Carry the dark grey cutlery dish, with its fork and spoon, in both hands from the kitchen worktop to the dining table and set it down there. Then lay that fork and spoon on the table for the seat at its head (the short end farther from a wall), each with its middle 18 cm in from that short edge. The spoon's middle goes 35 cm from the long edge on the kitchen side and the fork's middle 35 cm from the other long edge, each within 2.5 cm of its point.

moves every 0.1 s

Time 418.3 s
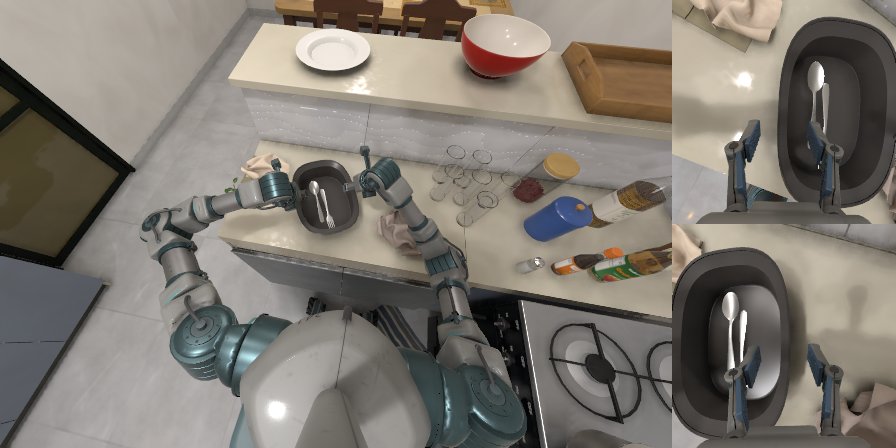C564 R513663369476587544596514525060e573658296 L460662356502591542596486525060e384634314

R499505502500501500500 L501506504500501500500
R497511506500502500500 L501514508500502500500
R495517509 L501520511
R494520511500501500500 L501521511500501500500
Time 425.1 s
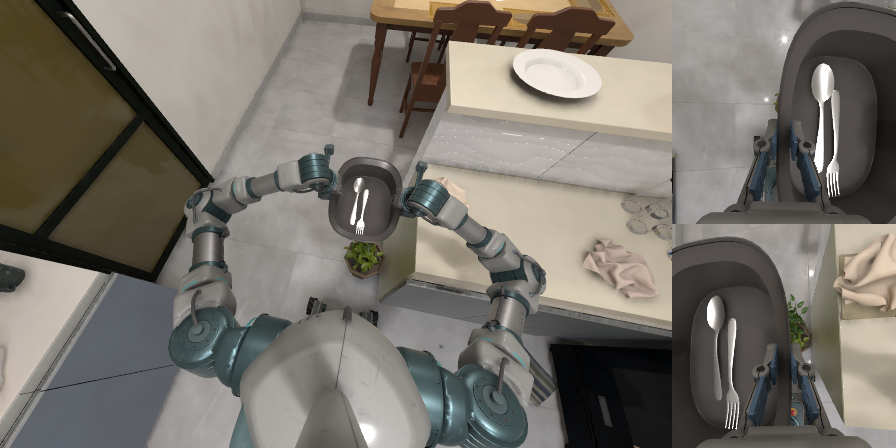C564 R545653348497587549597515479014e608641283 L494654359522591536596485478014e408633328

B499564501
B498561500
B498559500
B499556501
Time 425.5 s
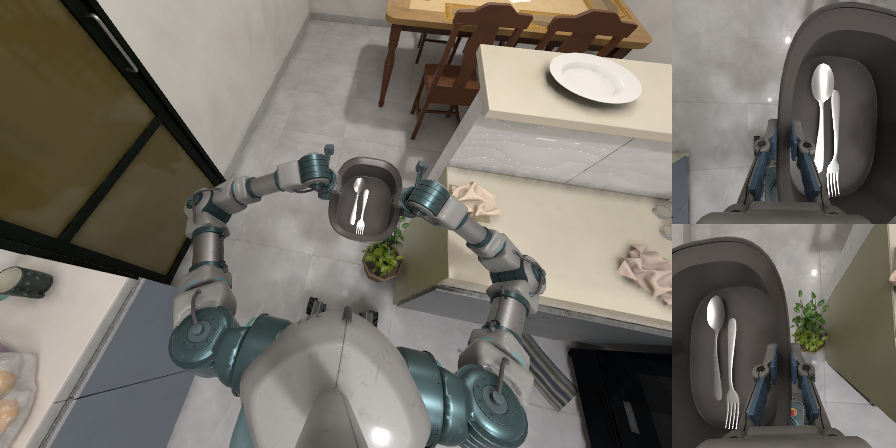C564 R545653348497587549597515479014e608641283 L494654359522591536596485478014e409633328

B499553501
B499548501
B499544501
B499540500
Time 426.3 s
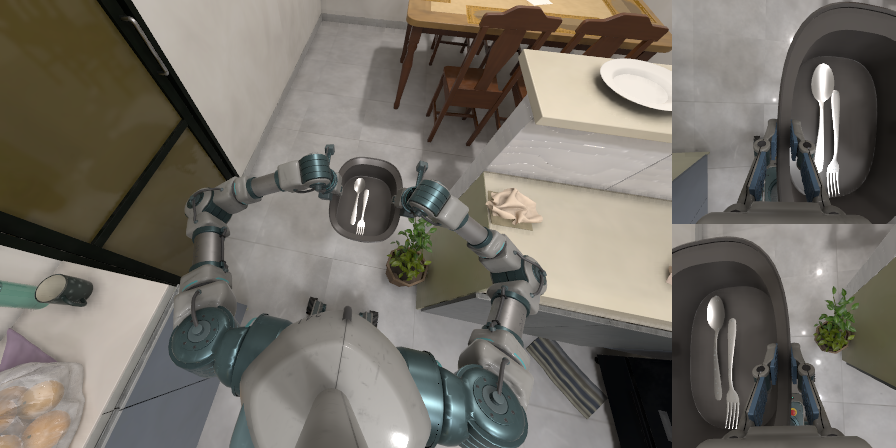C564 R545653348497587550597515479014e609641283 L495654359522591536596485478014e410633328

B500518500
B499513500
B499509500
hold
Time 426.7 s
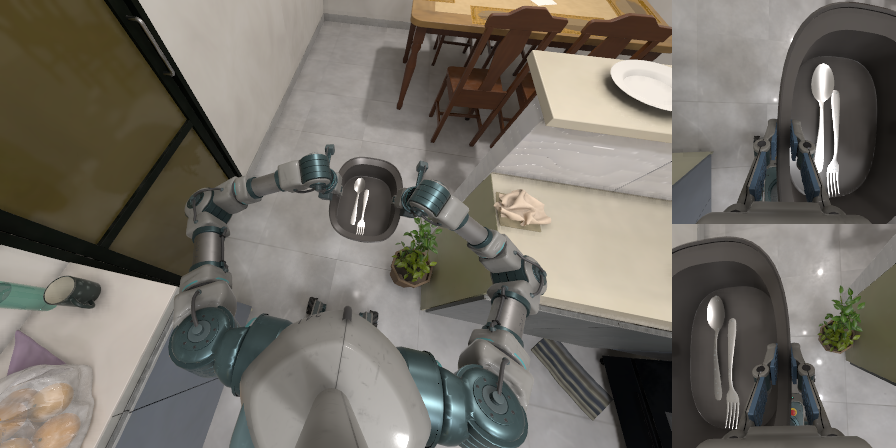C564 R546653348497587549597515479014e609641283 L495654359522591536596485478014e410633328

B502501500
B505501500
B508502499
B511504498
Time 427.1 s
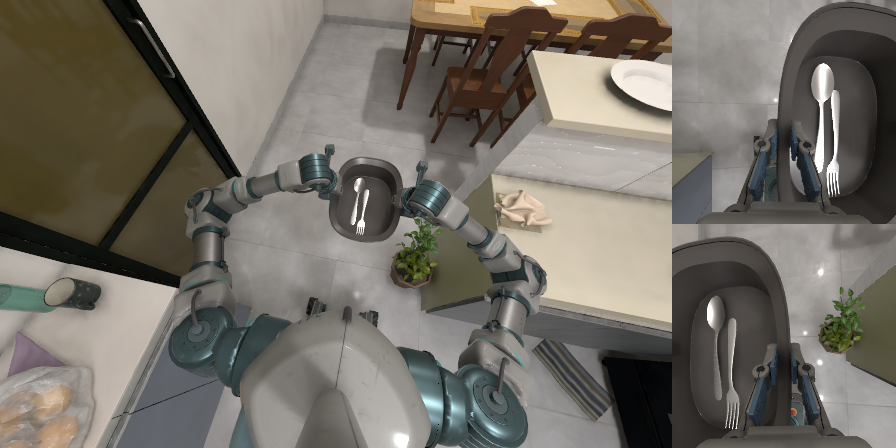C564 R545653348497587550597515479014e607641284 L494654359522591536596485478014e408633329

B514505498
B517506498
B521507497
B524508496
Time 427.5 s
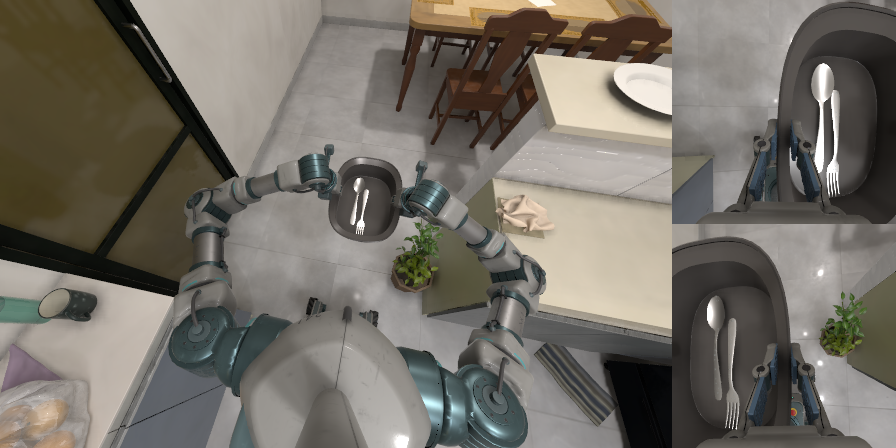C564 R545653348497587550597515479014e607641284 L494654359522591536596485478014e408633329

B527509496
B531510496
B533511496
B536512495
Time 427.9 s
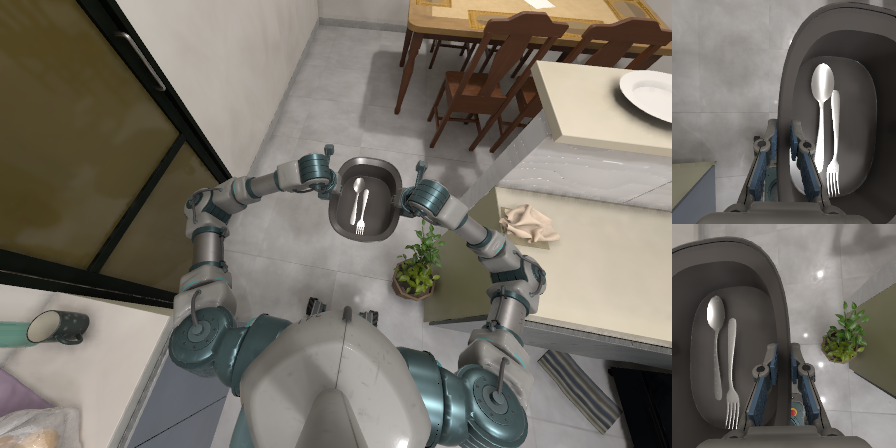C564 R544653348497587550597515479014e607641284 L494654359522591536596485478014e408633328

B539513494
B542514494
B545515494
B548516494
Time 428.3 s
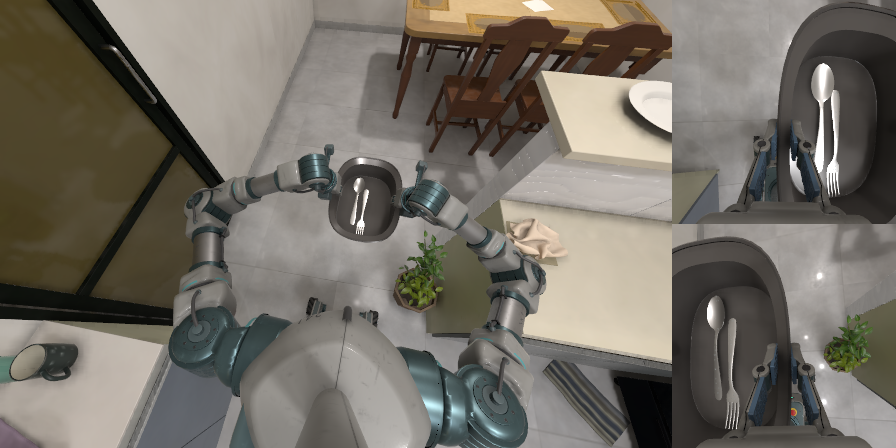C564 R544653348497587550597515479014e607641284 L494654359522591536596485478014e408633329

B549516493
B552517493
B554518493
B557518492
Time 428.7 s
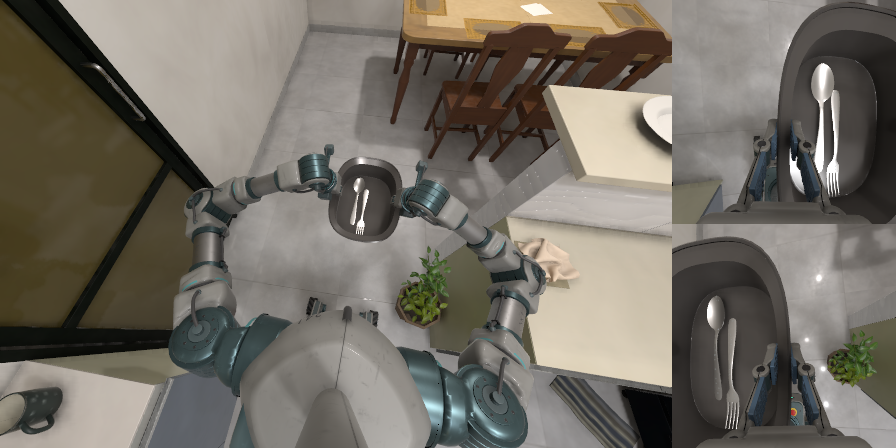C564 R545653348497587550597515479014e607641284 L494654359522591536596485478014e408633328

B559519491
B560520492
B563521492
B564521491
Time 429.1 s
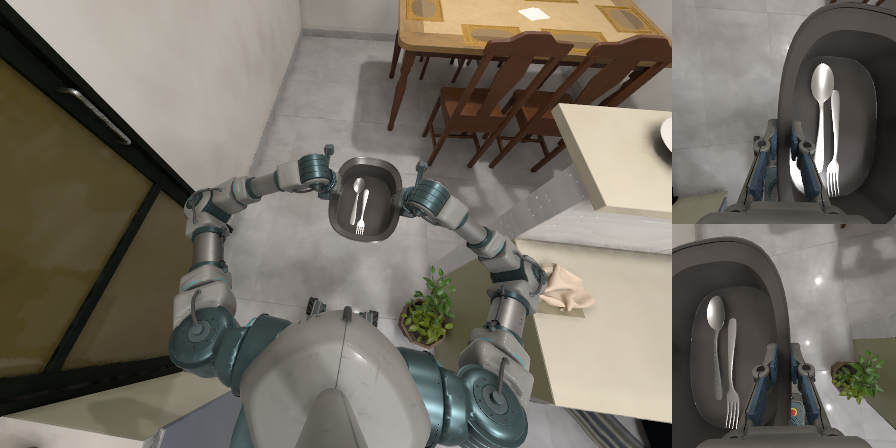C564 R545653348497587550597515479014e607641284 L494654359522591536596485478014e408633329

B565521491
B567522491
B568522490
L501498499 B569523490
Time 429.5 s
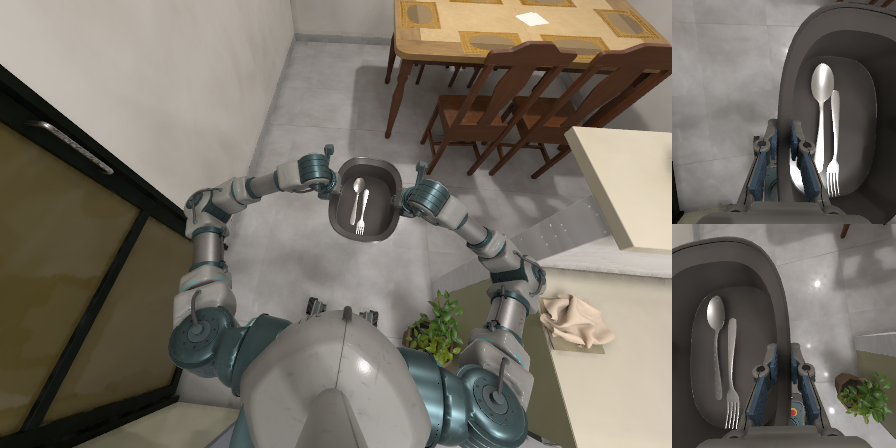C564 R545653348497587550597515479014e607641287 L494654359522591536596485478014e408633332

B571523490
B572523490
B572523490
B573524490
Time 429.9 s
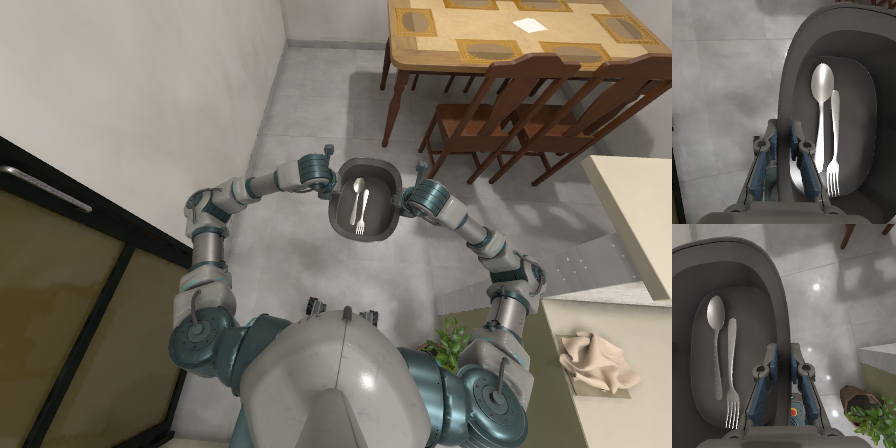C564 R545653348497587550597515479014e607641283 L494654359522591536596485478014e408633328

B573524490
B573524490
B572524490
B573524490
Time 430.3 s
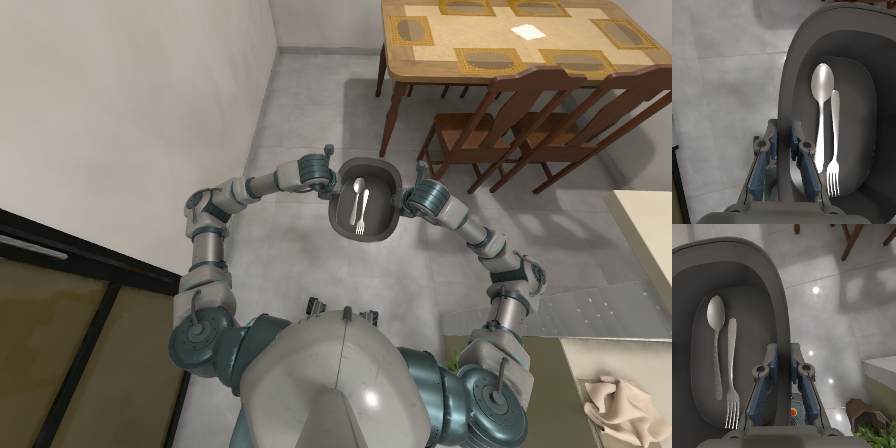C564 R545653348497587549597515479014e607641283 L494654359522591536596485478014e408633328

B573524490
B573524490
B571523490
B572523490
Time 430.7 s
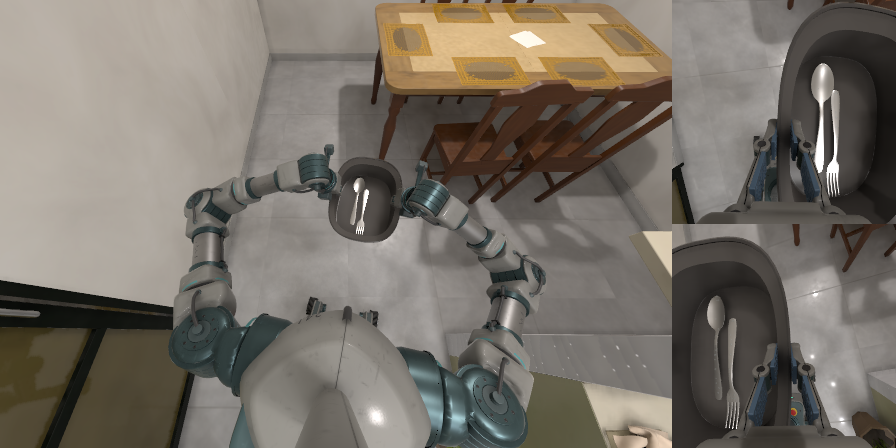C564 R545653348497587549597515479014e608641283 L494654359522591536596485478014e408633328

B571523490
B569523490
B568522491
B567522491
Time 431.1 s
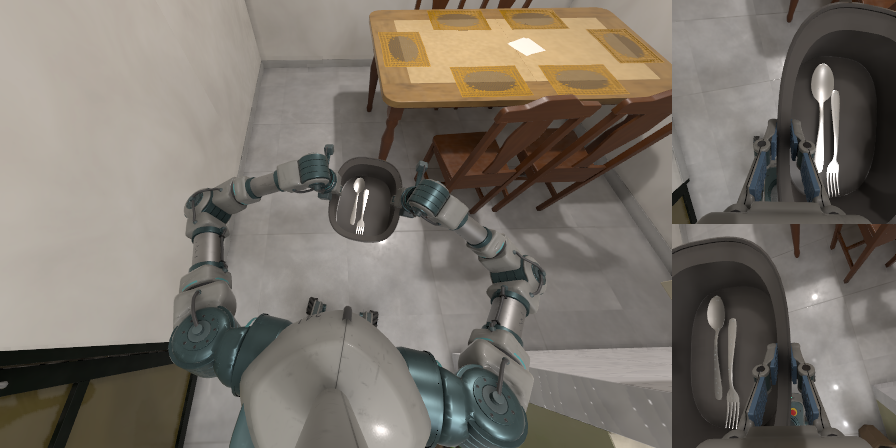C564 R545654348497587549597515479014e608641283 L494654359522591536596485478014e408633328

B566522491
B564521491
B562520492
B561520492
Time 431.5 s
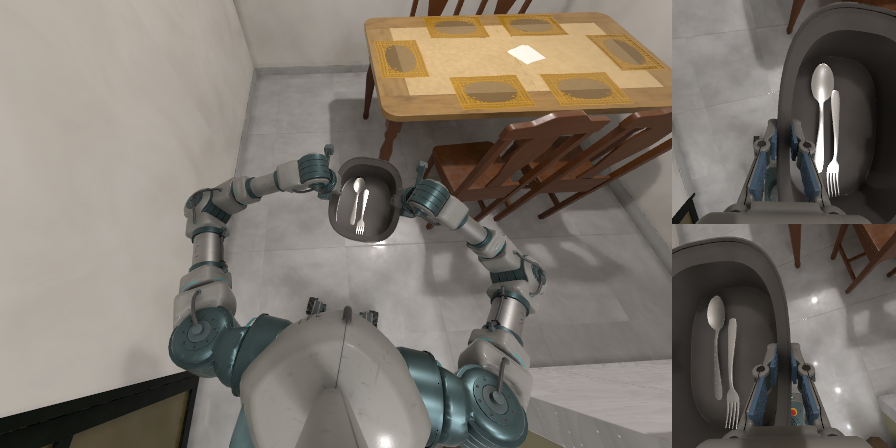C564 R545653348497587549597515479014e608641283 L494654359523591536596485478014e408633328

B559519492
B556518492
B554518492
B551517492
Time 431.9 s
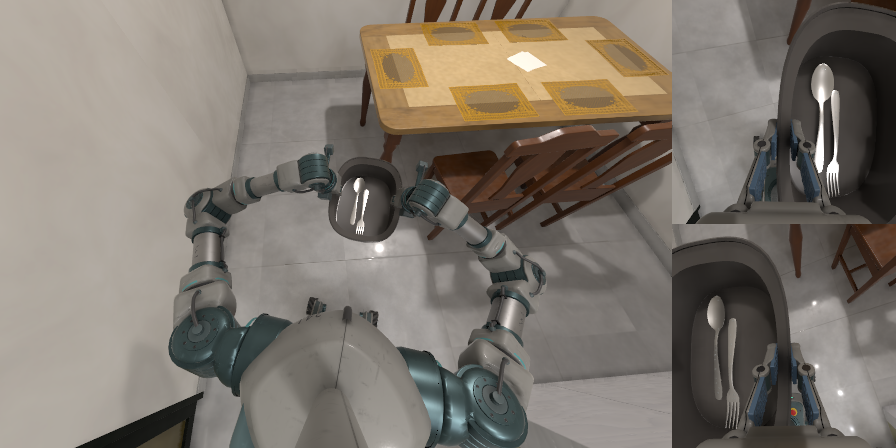C564 R545654348497587549597515479014e608641283 L494654359522591536596485478014e408633328

B549516493
B547515494
B544515494
B542514494
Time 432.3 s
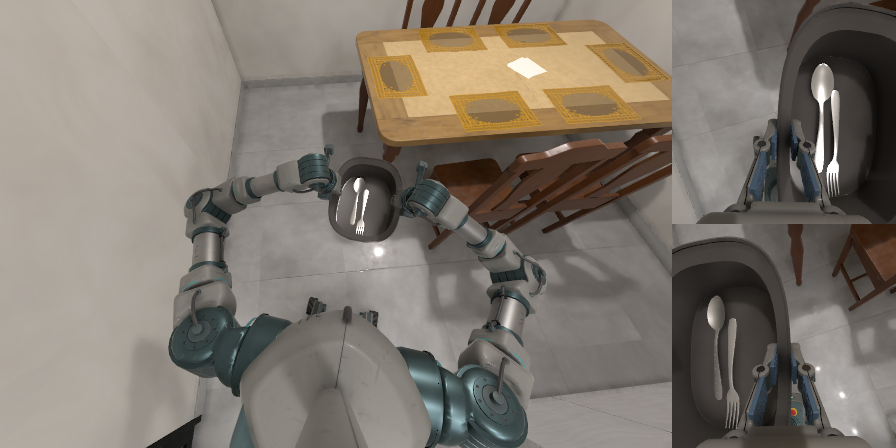C564 R545653348497587549597515479014e608641283 L494654359522591536596485478014e408633328

B539513495
B535512495
B532511495
B530510496
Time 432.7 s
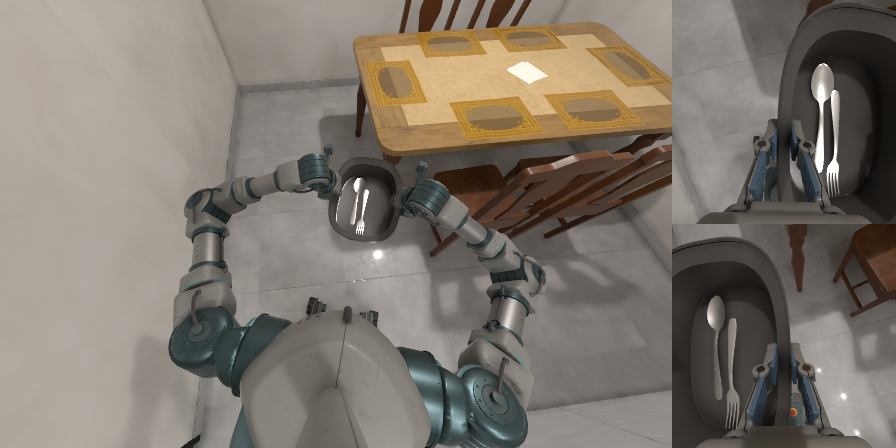C564 R545654348497587549597515479014e608641283 L494654358522591536596485478014e408633327

B528509497
B523507497
B520507497
B517506497
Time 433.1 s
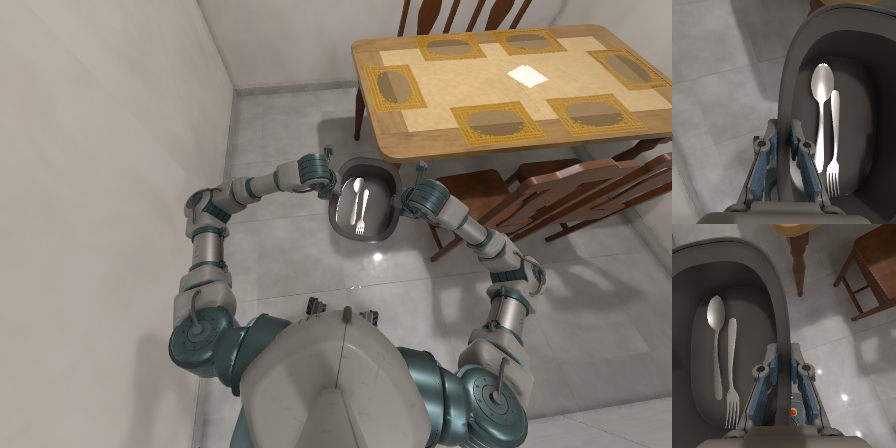C564 R545654348497587549597515479014e608641283 L494654358523591536596485478014e408633327

B514505498
B511503499
B507502499
B504501499
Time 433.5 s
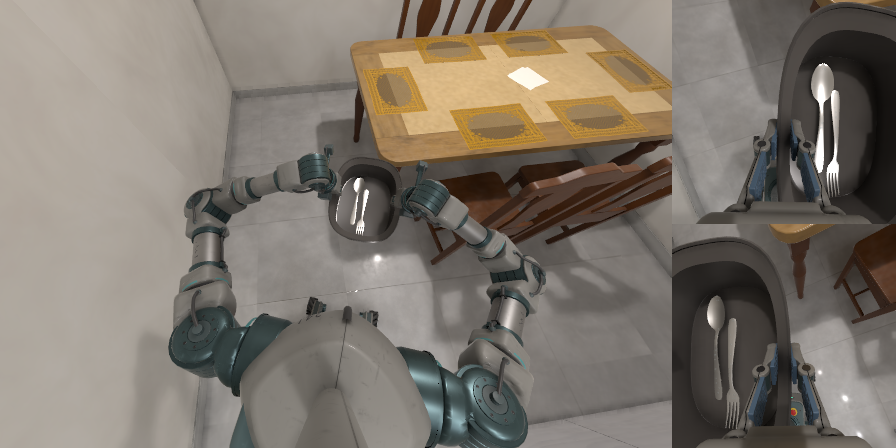C564 R545654348497587549597515479014e608641283 L494654358523591536596485478014e408633327

hold
hold
hold
hold
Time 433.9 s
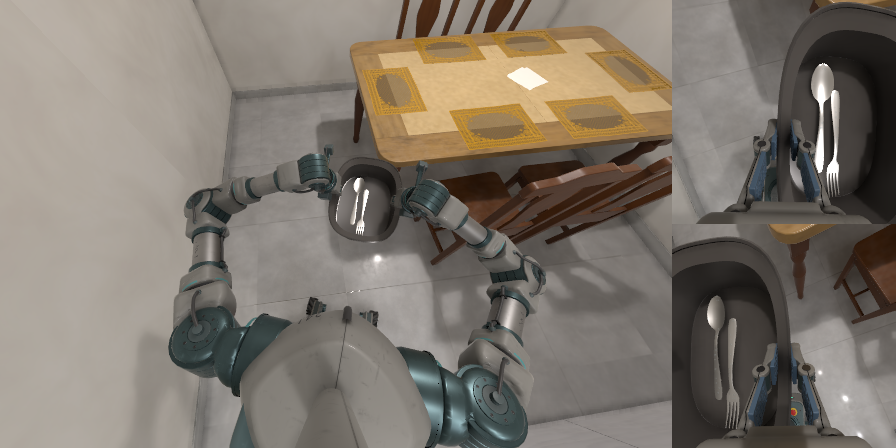C564 R545653348497587550597515479014e607641283 L494654359522591536596485478014e408633328

hold
B501501499
B503504498
B505507496
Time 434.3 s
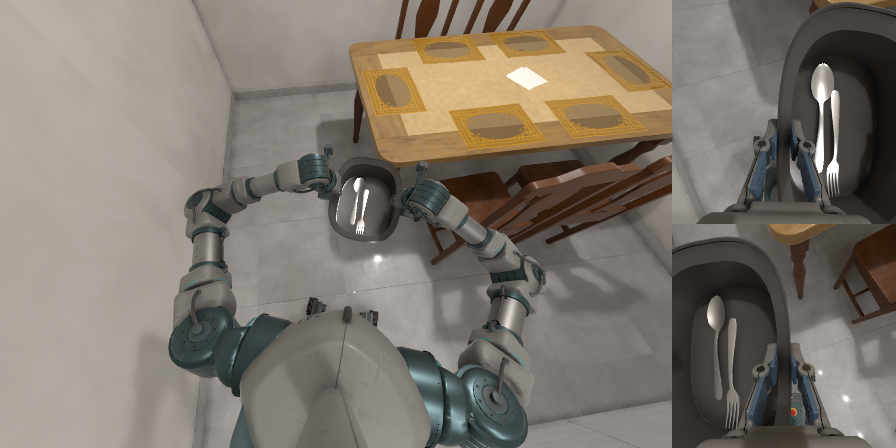C564 R544653348497587550597516479014e607641284 L494654359522591536596485478014e407633328

B508509494
B510512492
B512515490
B515517489
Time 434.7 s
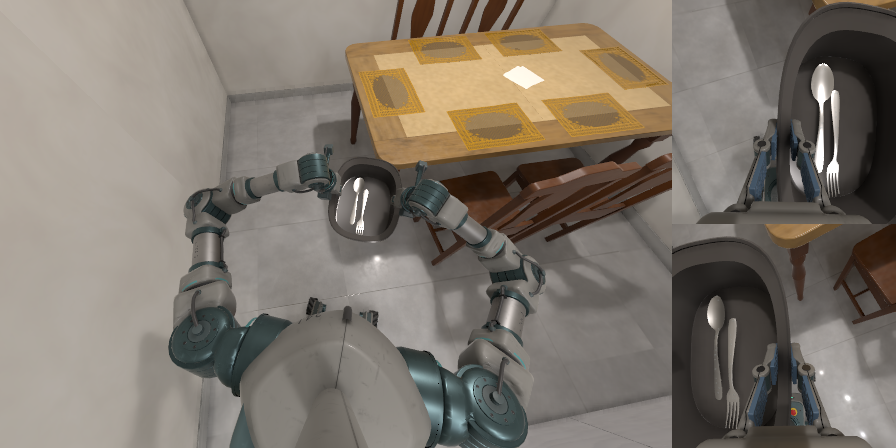C564 R544653348497587550597515479014e607641283 L494654359522591536596485478014e407633327

B517520487
B519523485
B521525483
B524527482
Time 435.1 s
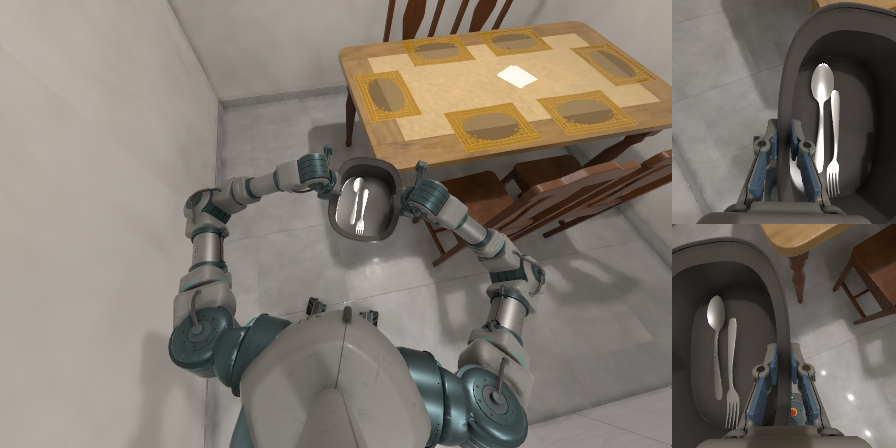C564 R544653348497587550597515479014e607641283 L494654359522591536596485478014e407633326

B526530480
B527532479
B529534478
B531536476
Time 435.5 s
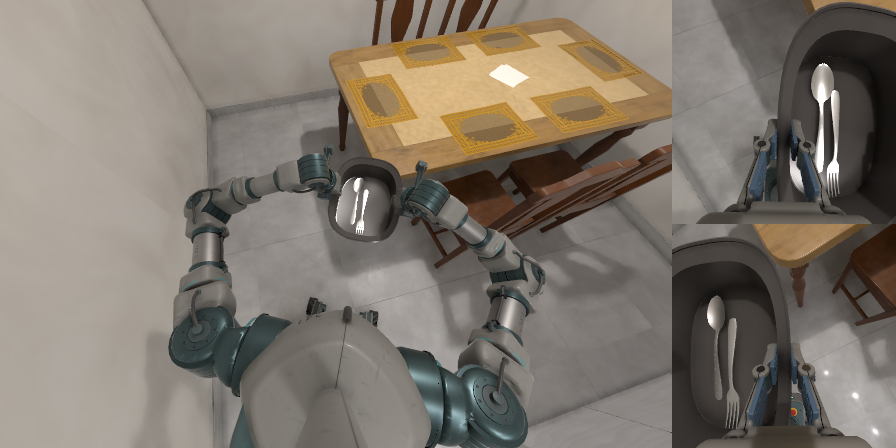C564 R544653348497587550597515479014e608641283 L494654359522591536596485478014e408633326

B533538474
B535541473
B537543472
B539545470
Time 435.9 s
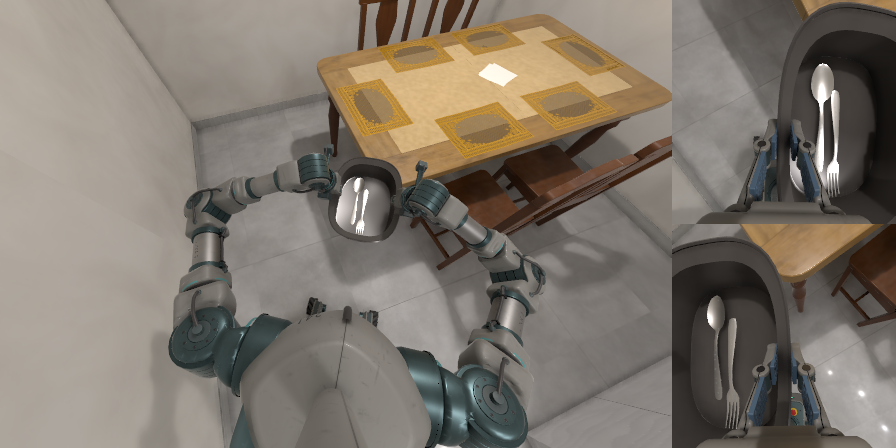C564 R544653348497587550597515479014e608641283 L494654359522591536596485478014e408633325

B540546469
B542548468
B543549468
B544550466
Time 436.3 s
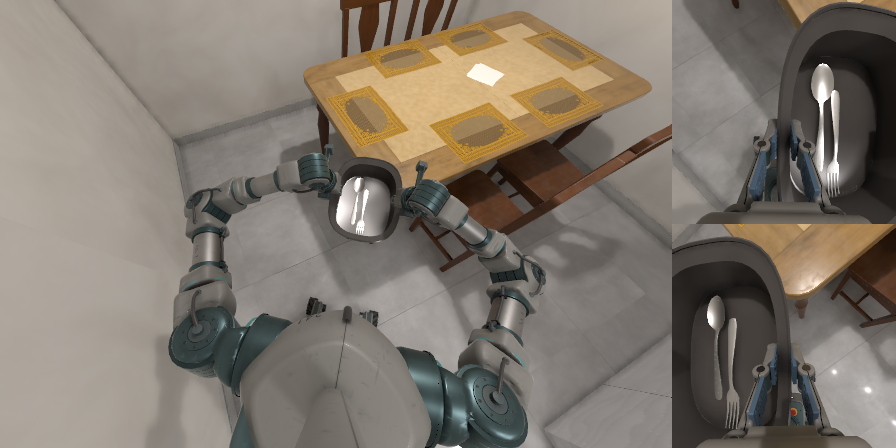C564 R544653348497587550597515479014e609641282 L494654359522591536596485478014e409633324

B545551465
B546553465
B548555464
B549555463
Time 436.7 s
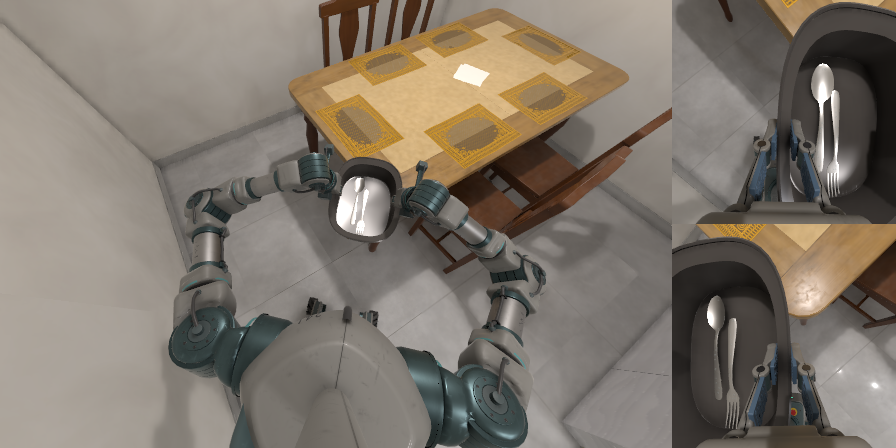C564 R545653348497587550597515479014e609641282 L494654359522591536596485478014e409633324

B549555463
B550556462
B550556462
B550557462
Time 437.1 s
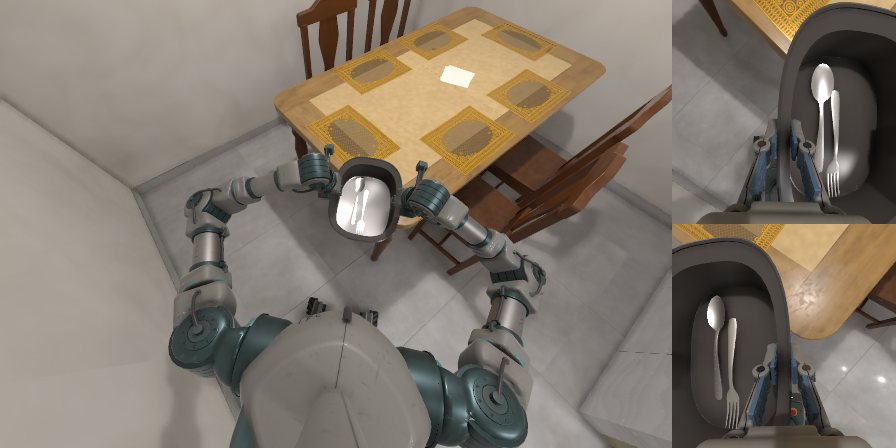C564 R545653348497587550597515479014e609641282 L494654359522591536596485478014e409633324

B550558461
B550557462
B551558461
B551557462
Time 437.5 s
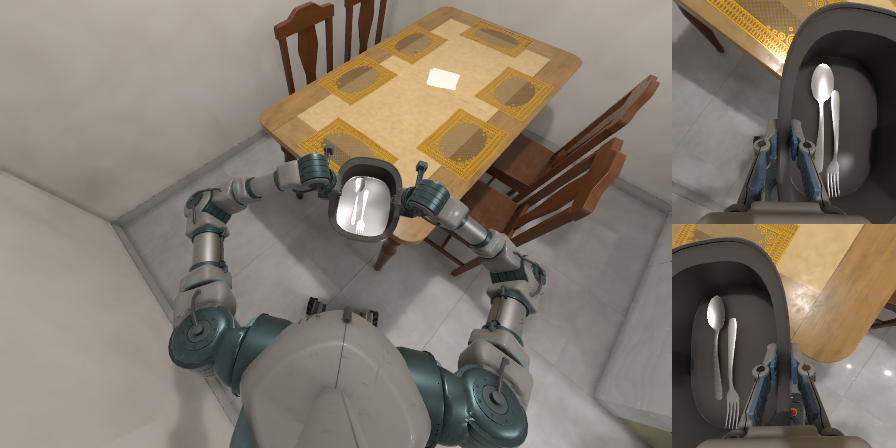C564 R545653348497587549597515479014e609641282 L494654359522591536596485478014e409633324

B550557462
B551557461
B550556462
B549555463
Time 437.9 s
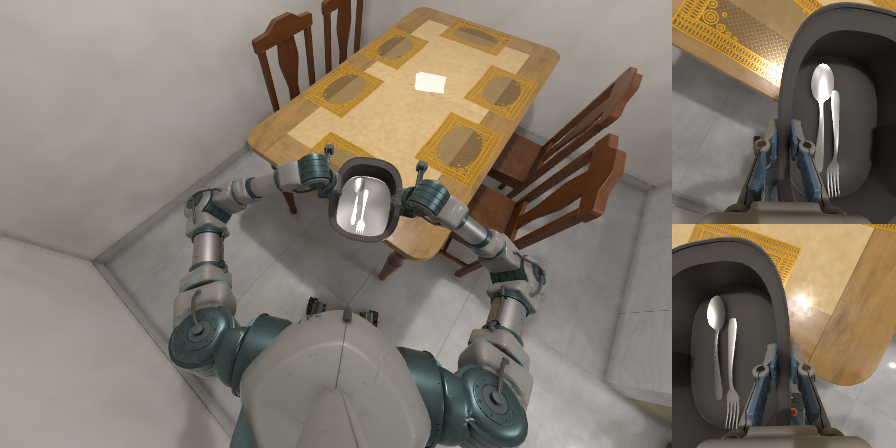C564 R545653348497587549597515479014e610641281 L494654359523591536596485478014e410633324

B548555463
B548555463
B546553465
B546552465
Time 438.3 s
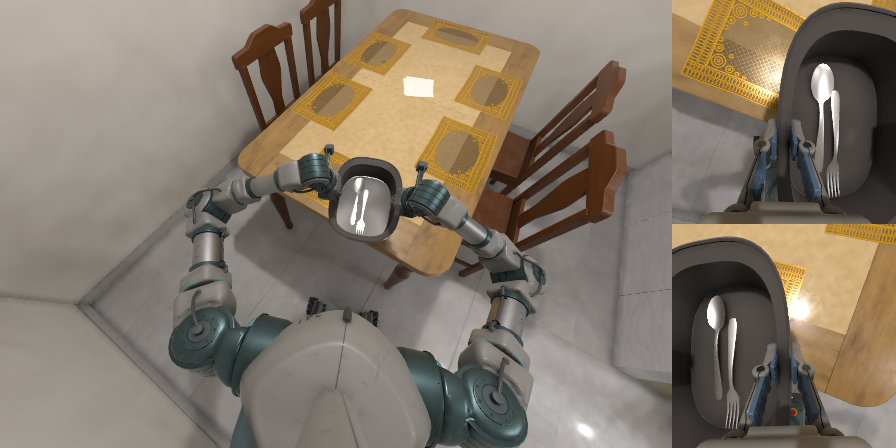C564 R545653348497587549597515479014e610641282 L494654359523591536596485478014e409633324

B545552465
B543550467
B542548468
B541546469
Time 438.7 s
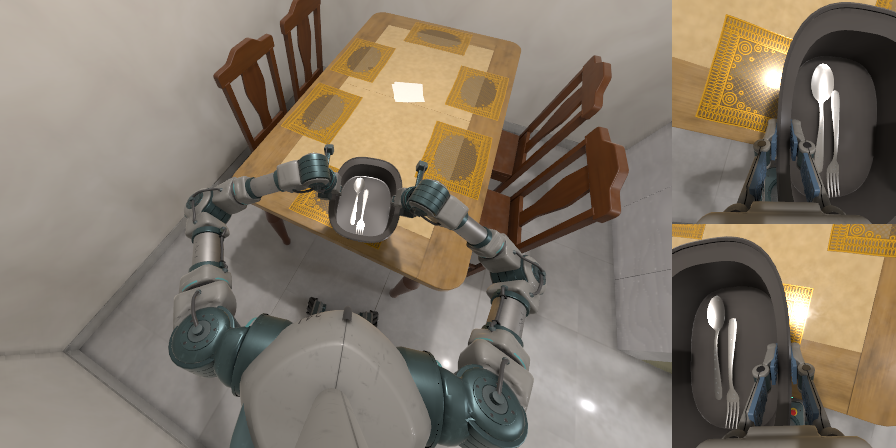C564 R545653348497587549597515479014e610641282 L494654359523591536596485478014e410633324

B539545470
B538544471
B536542472
B535540474
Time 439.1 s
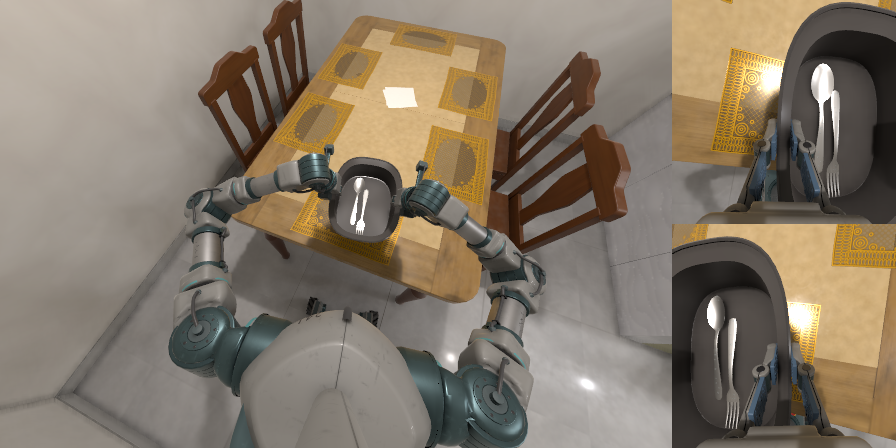C564 R545653348497587549597515479014e609641282 L494654359523591536596485478014e409633325

B533538475
B531536476
B529533477
B527531479
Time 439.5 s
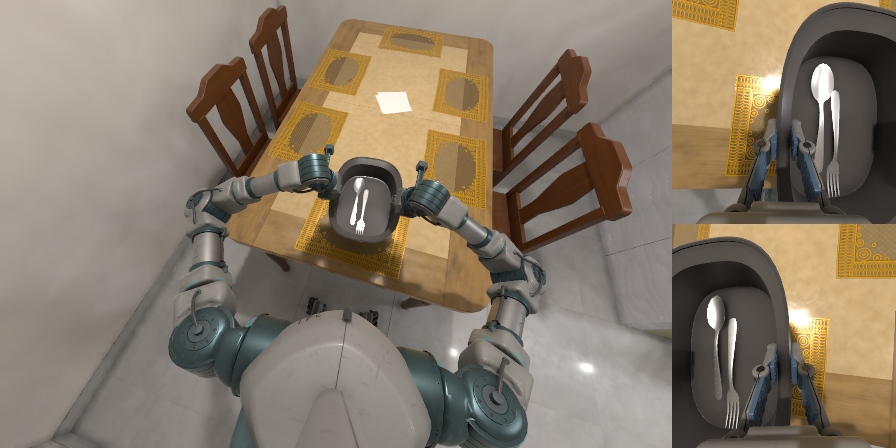C564 R545653348497587549597515479014e609641282 L495654359523591536596485478014e409633325

B524529481
B522526483
B521524484
B518522486
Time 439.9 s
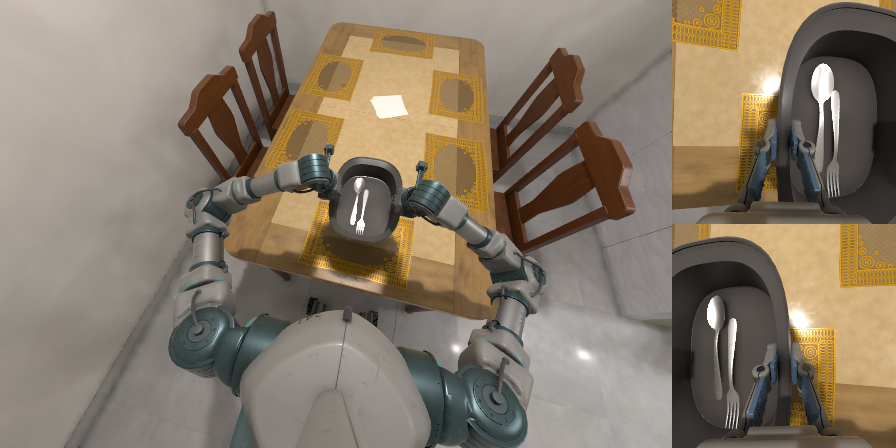C564 R545653348497587549597515479014e608641283 L494654359523591536596485478014e409633328

B515519488
B514516489
B512513491
B509511493
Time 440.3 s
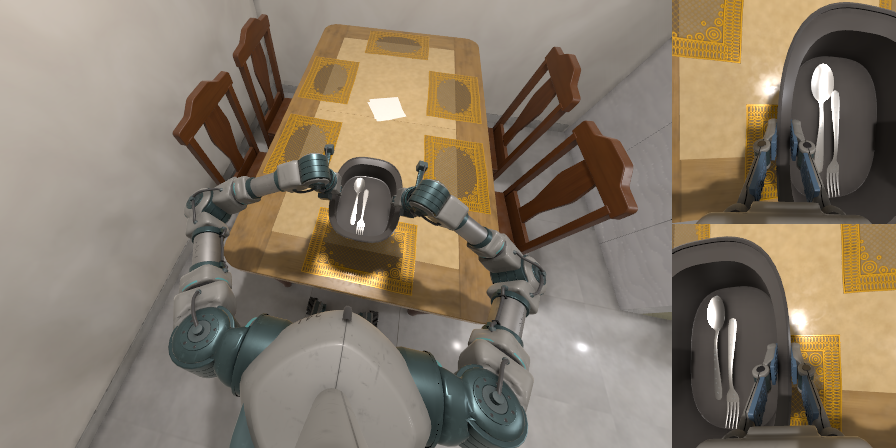C564 R545653348497587549597515479014e609641282 L495654359523591536596485478014e409633327

B506508495
B504505496
B502503498
hold
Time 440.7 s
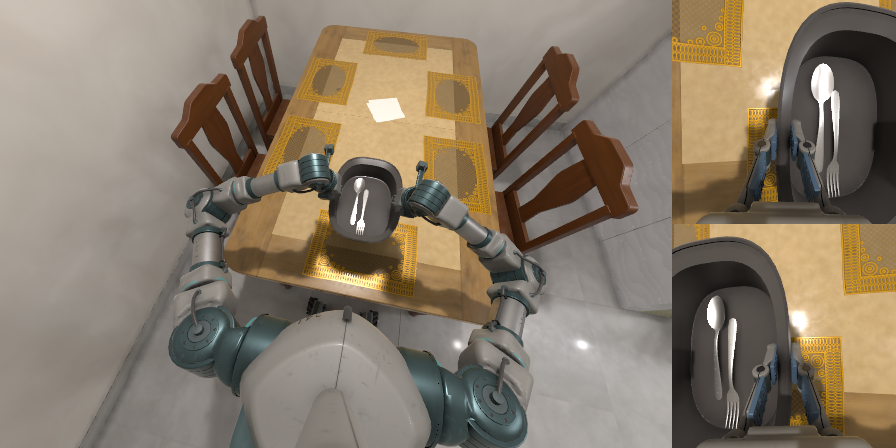C564 R545653348497587549597515479014e608641283 L494654359523591536596485478014e409633328

hold
R502505497500500500500 L502505497500500500500
R503513496 L503513496
R505521494 L505521494
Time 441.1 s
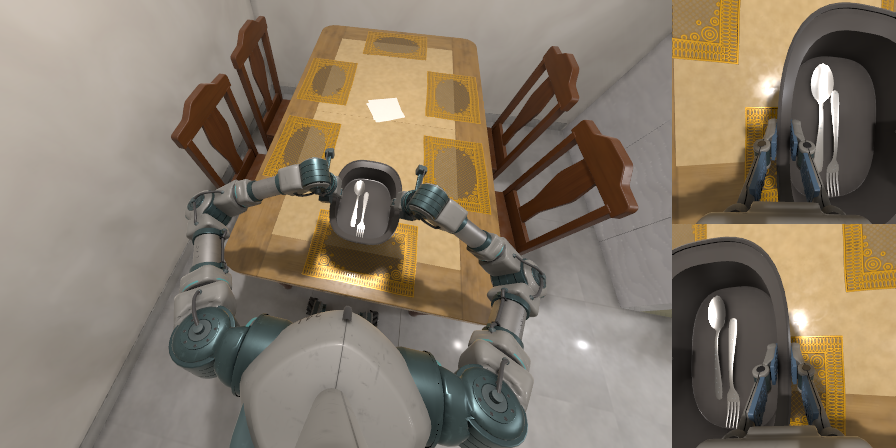C564 R545658347496587550597516480014e609643282 L495658358523590536596484478013e408635328

R506527492 L506527492
R507536491 L507535490
R507539490 L507538490
R506538491500500499500 L506538491
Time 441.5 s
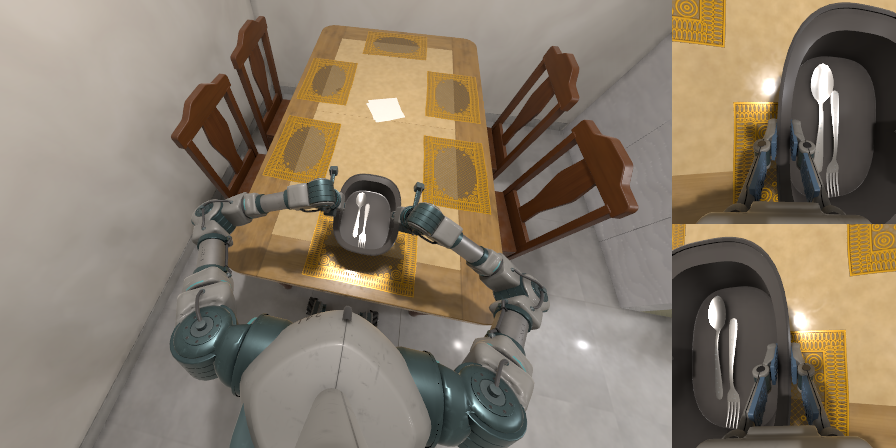C564 R548672345496587550597516480014e612650273 L497672355523591536596484478013e408643325

R504534494 L504533493
R502527496 L502527496
R500520498 L501520498
R499513499 L500513499
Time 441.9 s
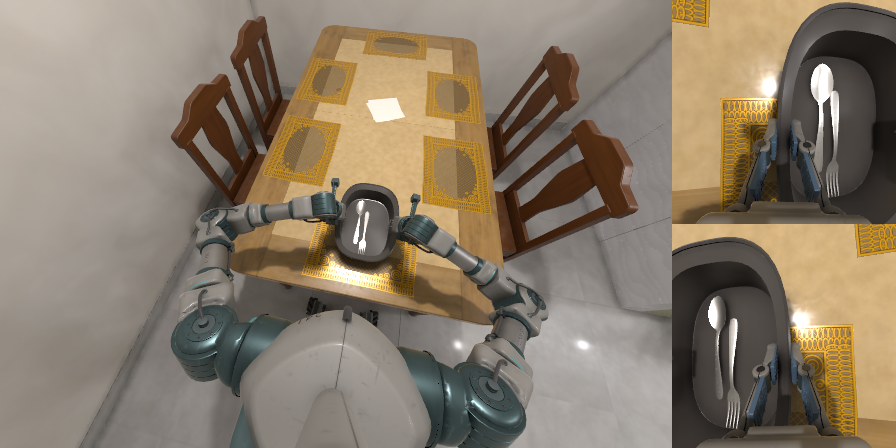C564 R549686343496587550597516480014e613655268 L499686354523591536596484478013e408649323

R499509499 L499509498
R499503499
hold
L500501500
hold
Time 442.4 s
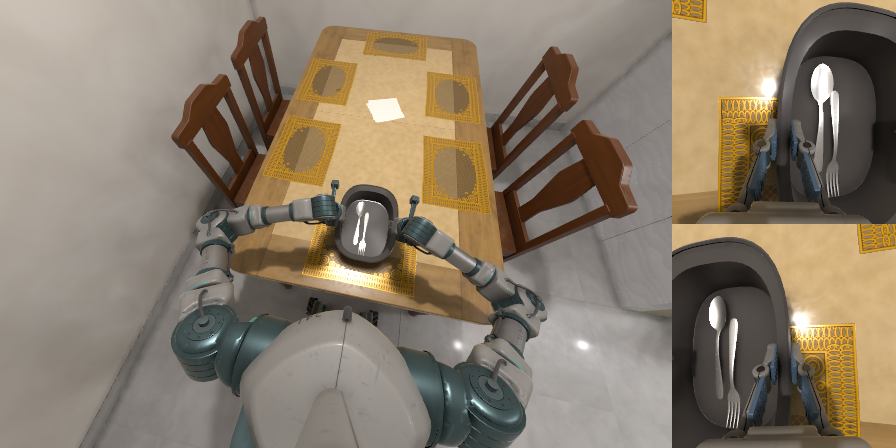C564 R549687344496586550597516480014e613656268 L499688354524590536596484478013e408650322

R499502500499500499526 L500501500499500501526
hold
hold
R500498499
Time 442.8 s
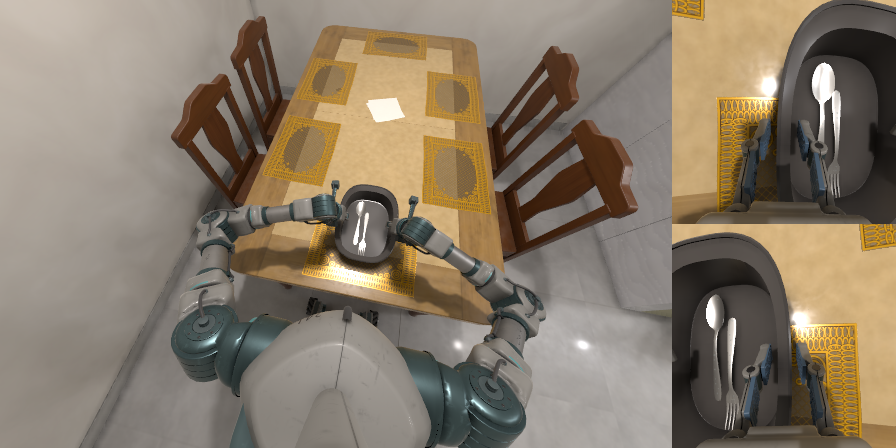C564 R549688343496587550597516480040e612656267 L499689354523591536596484478040e408650322

hold
hold
R500496499 L499496499
R501487499 L499488499
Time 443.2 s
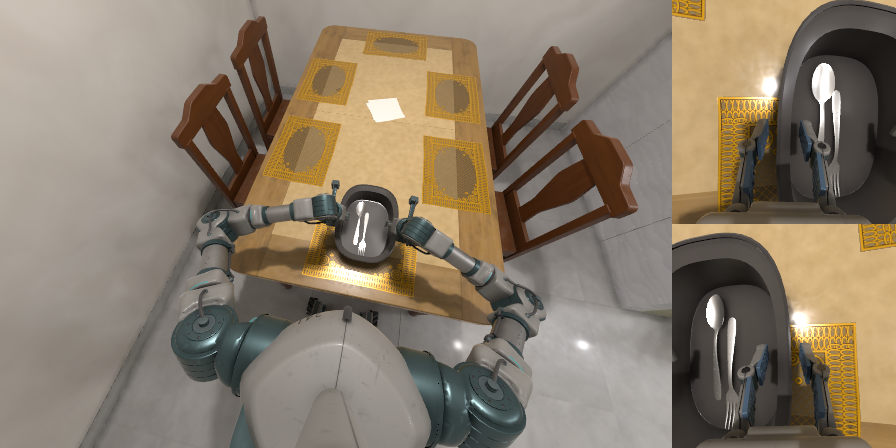C564 R549687343497587550597515480040e612656268 L499688354523591536596484478040e408650322

R502476498 L498477498
R502465498 L497466498
R499462499499500499500 L493462499500500501500
R484471502498500498500 L479469500501499503500e488480503
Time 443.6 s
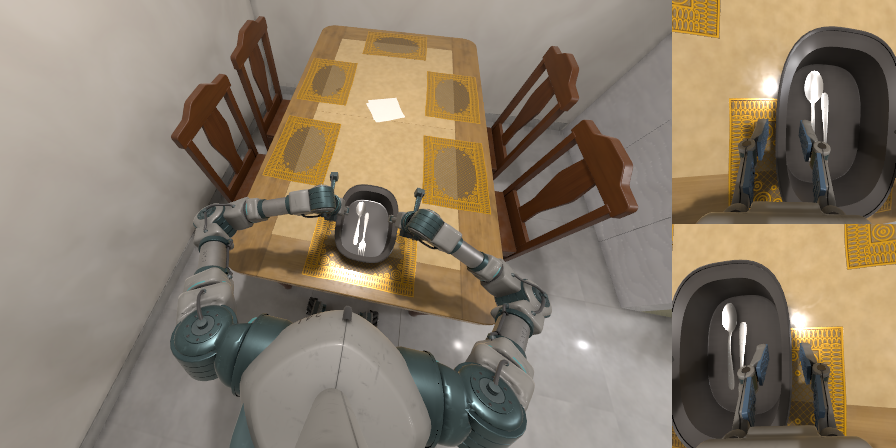C564 R550677343497587550597515480040e613651271 L498677354523591536596484478040e408645325

R467486506496499496500 L465482499501499505500
R456496508495499494500 L456492499500499506500
R452501508495499494500e461490540 L453496499500500506500
R452503507496499495500e463482537 L453498499500500507500
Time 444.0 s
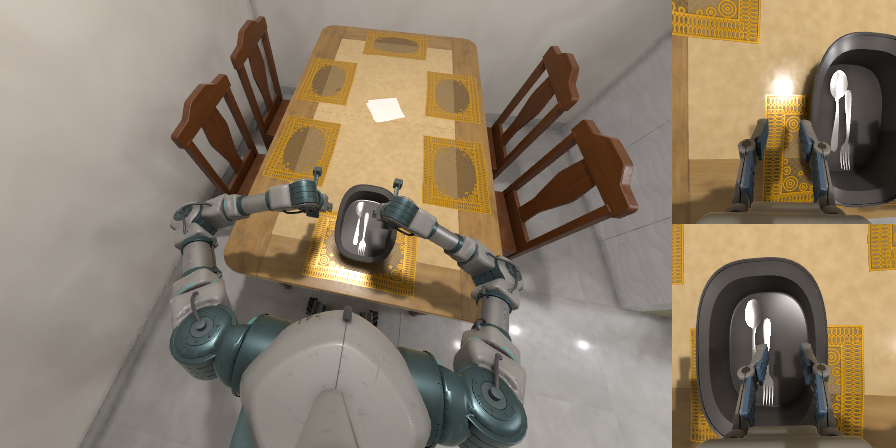C564 R533672346502590543598507480040e598649287 L480671354515592537598493479040e395639321

R456502506496499495500e465476534 L457498498500499506500
R464502505496499496500e467482526 L465498498500499505500
R475501504497500497500e474492516 L475498498500500504500
R487500501 L487498498500500503500
